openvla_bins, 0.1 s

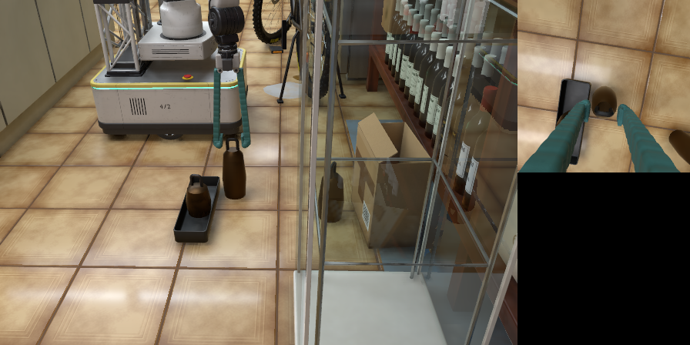R -94 -113 1703, 2 90 44, 100 -1 -2, 65. Camera 1009, -2 -85 -52

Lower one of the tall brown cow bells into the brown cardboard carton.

128 128 128 128 128 128 34
